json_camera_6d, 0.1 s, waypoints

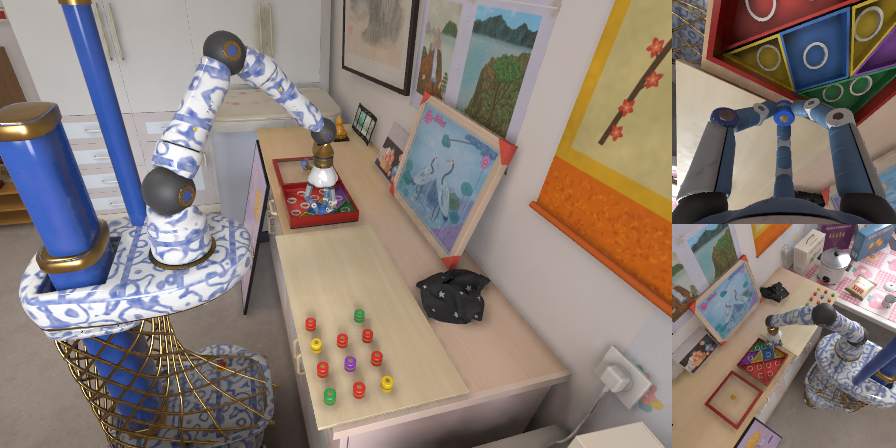R -43 -54 1220, -3 83 56, 97 -10 20, 20, tips 0 -18 146, 16 9 146, -15 9 146. Base. Camera 723, 4 -82 -56
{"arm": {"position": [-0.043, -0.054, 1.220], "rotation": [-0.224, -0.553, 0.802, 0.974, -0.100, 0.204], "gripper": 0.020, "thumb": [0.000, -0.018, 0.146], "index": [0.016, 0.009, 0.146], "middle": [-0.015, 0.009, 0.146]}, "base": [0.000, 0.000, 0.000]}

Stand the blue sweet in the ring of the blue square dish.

{"arm": {"position": [-0.049, -0.084, 1.273], "rotation": [-0.244, -0.557, 0.794, 0.969, -0.114, 0.218], "gripper": 0.005, "thumb": [0.000, -0.009, 0.142], "index": [0.004, 0.002, 0.140], "middle": [-0.001, 0.001, 0.139]}, "base": [0.001, 0.000, -0.001]}
